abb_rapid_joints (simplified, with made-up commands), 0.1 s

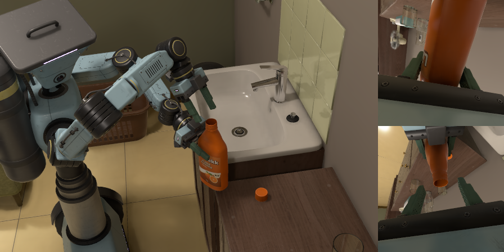R joints -22 141 45 96 -74 94 -91, 446 -350 310, 30 -42 -86, 81 58 0, 66. L joints 105 -22 -105 63 34 -17 81, 462 -375 169, 43 -87 -26, 90 44 0, 63. Torso joints 110. Camera 105 -1406 1141, 21 76 -62, 95 -31 -6
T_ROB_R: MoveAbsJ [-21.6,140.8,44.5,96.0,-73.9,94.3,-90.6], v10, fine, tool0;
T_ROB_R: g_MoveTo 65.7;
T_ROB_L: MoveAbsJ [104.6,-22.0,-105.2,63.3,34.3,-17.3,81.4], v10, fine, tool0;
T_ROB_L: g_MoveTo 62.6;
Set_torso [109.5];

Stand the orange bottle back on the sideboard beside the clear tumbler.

T_ROB_R: MoveAbsJ [-23.3,138.6,44.0,97.6,-76.5,92.8,-90.0], v150, fine, tool0;
T_ROB_L: MoveAbsJ [104.6,-21.8,-104.8,63.7,33.9,-17.5,81.5], v40, fine, tool0;
T_ROB_L: g_MoveTo 57.0;
